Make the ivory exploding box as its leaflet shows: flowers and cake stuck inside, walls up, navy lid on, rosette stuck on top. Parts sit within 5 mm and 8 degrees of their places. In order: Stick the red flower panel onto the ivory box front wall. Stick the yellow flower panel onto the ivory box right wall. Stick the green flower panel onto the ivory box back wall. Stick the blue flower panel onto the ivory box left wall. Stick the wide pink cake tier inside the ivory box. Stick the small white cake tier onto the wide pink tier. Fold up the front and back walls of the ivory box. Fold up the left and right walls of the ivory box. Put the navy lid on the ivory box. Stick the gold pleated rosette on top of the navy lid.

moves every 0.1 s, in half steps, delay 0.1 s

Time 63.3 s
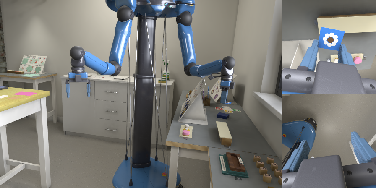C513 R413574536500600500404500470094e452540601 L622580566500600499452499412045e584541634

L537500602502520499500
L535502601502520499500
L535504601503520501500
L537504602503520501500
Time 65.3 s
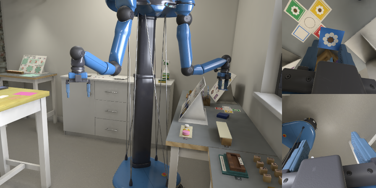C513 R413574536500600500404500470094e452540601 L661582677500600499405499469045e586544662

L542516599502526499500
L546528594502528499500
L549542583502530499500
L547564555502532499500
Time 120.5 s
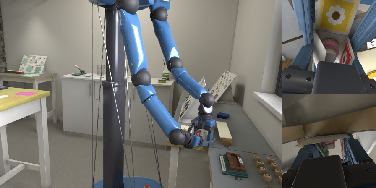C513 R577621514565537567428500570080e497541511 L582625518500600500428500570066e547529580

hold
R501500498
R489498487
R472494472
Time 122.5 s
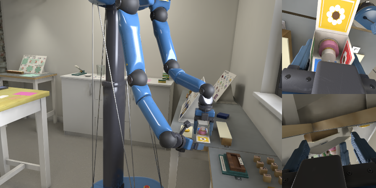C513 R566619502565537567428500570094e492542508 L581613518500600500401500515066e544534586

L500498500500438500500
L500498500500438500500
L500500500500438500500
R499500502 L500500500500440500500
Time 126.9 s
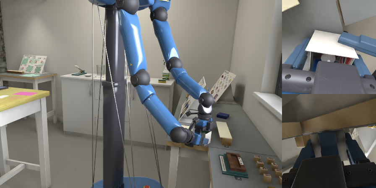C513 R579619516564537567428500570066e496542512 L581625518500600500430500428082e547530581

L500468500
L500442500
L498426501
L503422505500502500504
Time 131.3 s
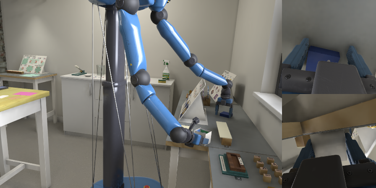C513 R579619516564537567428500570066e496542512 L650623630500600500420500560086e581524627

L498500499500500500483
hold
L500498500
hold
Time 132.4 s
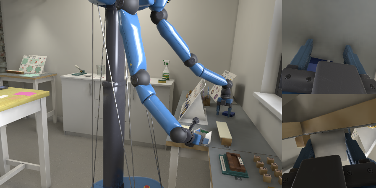C513 R579619516564537567428500570066e496542512 L650623630500600500420500560069e581524627

L499454504
L498444524
L496446547
L495456565
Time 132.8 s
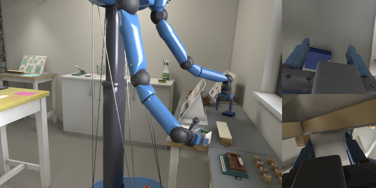C513 R579619516564537567428500570066e496542512 L650613633501600500420500560086e574529628

L495468573
L498476564
L498484547500498500500
L500490525
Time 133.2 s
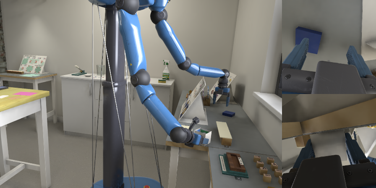C513 R579619516564537567428500570066e496542512 L649606647501600500420501560086e572530633

hold
hold
hold
hold
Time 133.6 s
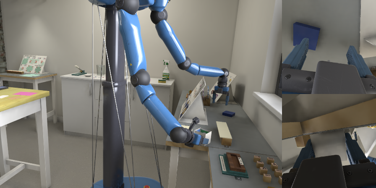C513 R579619516564537567428500570066e496542512 L649605649501600500420501559086e572530635

R498500499 L499500502 B501502499
R496500499500498500500 B502504497
R494500500 B503506494
R494500500500496500500 B505508492
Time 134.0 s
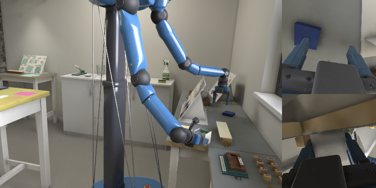C513 R579619516564537567428500569066e496542513 L650605649501600500420501560086e573530635

R492500500500496500500 B506510491
R490500500500496500500 B507511490
R487500501500496500500 B507512489
R488500499500494500500 B507512488
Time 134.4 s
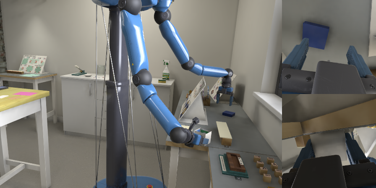C513 R579619516565537567428500570066e498542515 L657605647501600500422501562086e578530635

R488500499 B507512488
R488500499500496502500 B507511489
R490500500500496500500 B506510490
R492500498500496500500 B504508492
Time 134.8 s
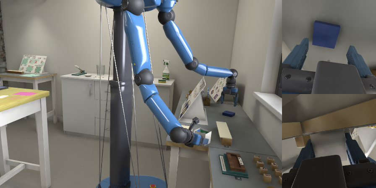C513 R579619516564537567428500570066e500542517 L664605644500600500424501565086e585530635

R494500499 B503506494
R496500499 B502504497
hold
hold
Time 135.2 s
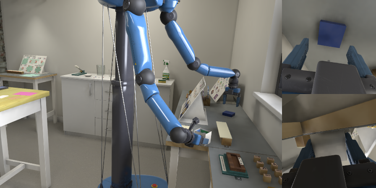C513 R579619516565537567428500570066e502542518 L667605643500600500425500566086e589530635

L498502500
L496518499
L496536501
L496546501
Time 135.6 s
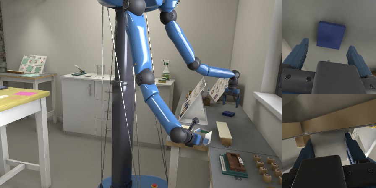C513 R579619516565537567428500570066e502542518 L666608643500600500425500566086e589530635

L496550501
L496548499
L498538500
L500528500500500500500
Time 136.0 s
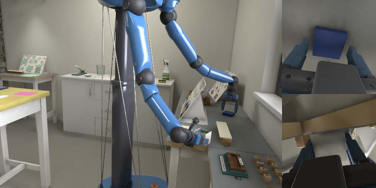C513 R579619516565537567428500570066e502542518 L665619643500600500425500566086e592527635

L500520500
hold
hold
hold
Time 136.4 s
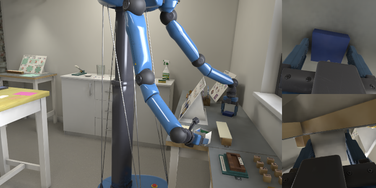C513 R579619516565537567428500570066e502542518 L666623643500600500425500566086e596524636

L498500500500500500483
hold
L500500500
hold
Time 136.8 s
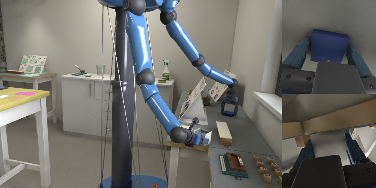C513 R579619516565537567428500570066e502542518 L665623643500600500425500566086e596524636

hold
hold
L500498500500500500497
hold
L500500500
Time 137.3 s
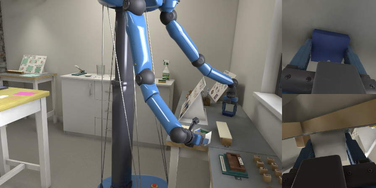C513 R579619516565537567428500570066e502542518 L665623643500600500425500566070e596524636

hold
hold
hold
L500474500
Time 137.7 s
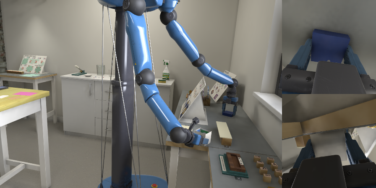C513 R579619516565537567428500570066e502542518 L665623643500600500425500566070e596524636

L500446500
L496430497
L494422489
L484426465
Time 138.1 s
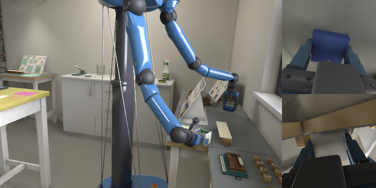C513 R579619516565537567428500570066e502542518 L665611642501600500425501566070e589529635

L474436441500500500500
L467448421498502500500
L465456413498502500500
L459464408498502500500
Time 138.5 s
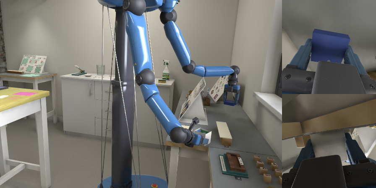C513 R579619516565537567428500570066e502542518 L660597629502600499425502567070e580535630

L455470407
L453476409498500500500
L451482406496500499500
L447488406496502499500
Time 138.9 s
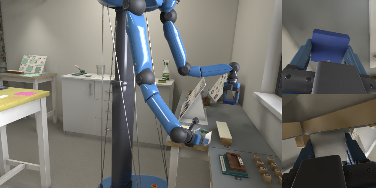C513 R579619516565537567428500570066e502542518 L650591608503600498426503567070e571539625

L445492407
L445496409498502498500
L444498411
L444500411496500499500
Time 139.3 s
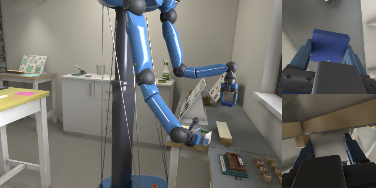C513 R579619516565537567428500570066e502542518 L638589588505600497427505568070e563541620

L442504413
L440504414498502500500
L438506416498502500500
L435508418
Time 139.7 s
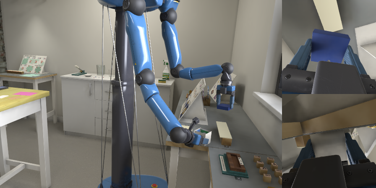C513 R579619516565537567428500570066e502542518 L625590568505600496427507568070e558542617

L433510419498500500500
L431510421
L430512423498502500500
L430512423496502497500
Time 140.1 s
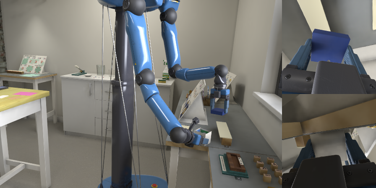C513 R579619516565537567428500570066e502542518 L610592550506600495427508568070e554542613

L428514424
L428514424
L428514426
L429514429498502500500
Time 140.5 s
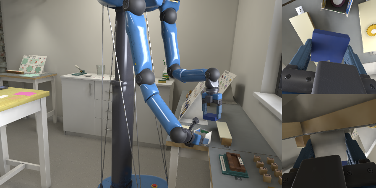C513 R579619516565537567428500570066e502542518 L594595533507600494428509569070e552541607

L434514434
L450510449498500500500
L466506464
L481504482
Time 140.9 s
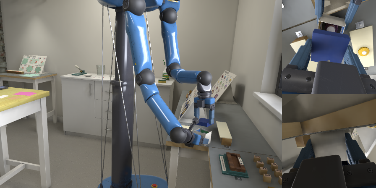C513 R579619516565537567428500570066e502542518 L581598520508599494428510569070e550539600

L495500495
hold
hold
L498518500
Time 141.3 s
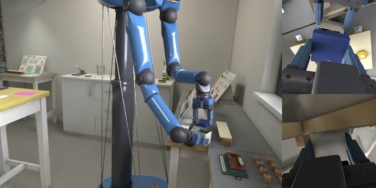C513 R579619516565537567428500570066e502542518 L580598519508599493428510569070e549539598

L498534498
L498530498
L500520498498500500500
L502514498
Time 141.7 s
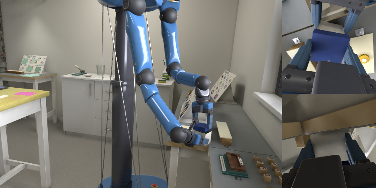C513 R579619516565537567428500570066e502542518 L579604518508599493428510569070e549539598

L505508497
L505504495504500503500
L503504496507500507500
L503506496508500510500
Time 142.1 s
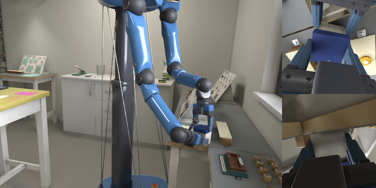C513 R579619516565537567428500570066e502542518 L580606517506600495428508569070e550538596

L502508498510500510500
L500508500507500507500
L500510502
L500508502
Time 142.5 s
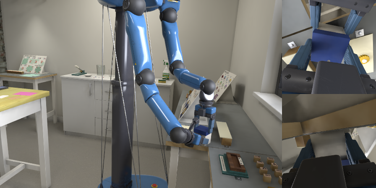C513 R579619516565537567428500570066e502542518 L581608517500600500428500569070e553535591

hold
hold
R500500500500500500522
hold
hold
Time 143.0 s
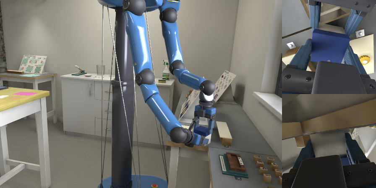C513 R579619516565537567428500570066e502542518 L581609517500600500428500569070e553535591

hold
hold
hold
R496498497
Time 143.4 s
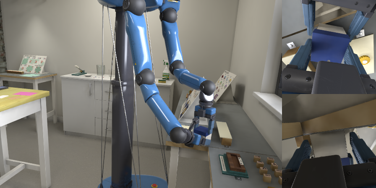C513 R579620516565537567428500570088e502542518 L581609517500600500428500569070e553535591

R482498485
R469500470
R462498461 L498506500
R459494456 L498512500
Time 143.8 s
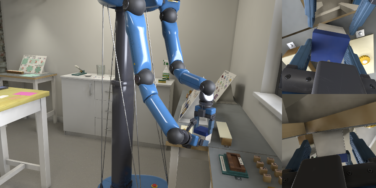C513 R574619511565537567428500570088e501542517 L581609517500600500428500569070e553535591

R451488453 L500510500
R448480448 L502508500
R446476448
R448476448
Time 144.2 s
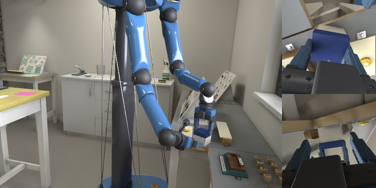C513 R563616500565537566429500570088e497542514 L581611517500600500428500569070e553535590

R459480456
R469486468
R484492485
R497496495
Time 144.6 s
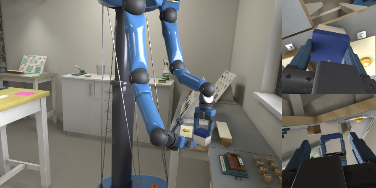C513 R555612491565537566429500570088e494541511 L581611517500600500428500569070e553535590

hold
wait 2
R500500500
L498502500500500500516
hold
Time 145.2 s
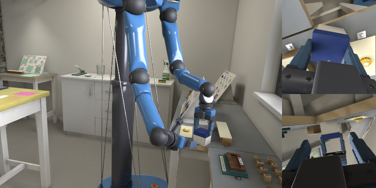C513 R555612491565537567428500570088e494541511 L581611517500600500428500569070e553535590

hold
hold
hold
L500498500
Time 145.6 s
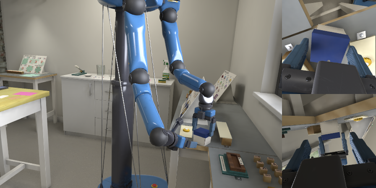C513 R555612491565537567428500570088e494541511 L580612517500600500428500569086e553535590

L500496500
L500482502
L499462504500500500464
L494456525
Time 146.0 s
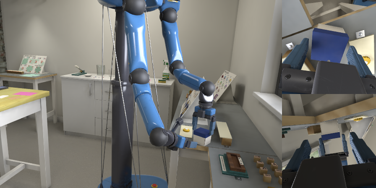C513 R555612491565537567428500570088e494541511 L580609518500600500428500569086e553535591

L485460552
L477472575
L473484587
L466502589
